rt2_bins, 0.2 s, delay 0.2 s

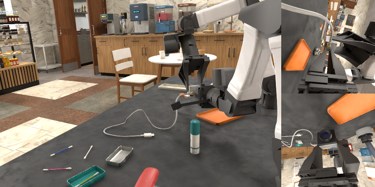R 338 -111 119, -29 58 -76, -89 -45 0, 44. L 326 -72 110, 37 -92 -15, 7 -13 99, 9. Camera 190 770 365, 37 -89 -28, -93 -37 -5

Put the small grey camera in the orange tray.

0 128 128 128 128 128 128 138 128 128 127 129 128 128 153
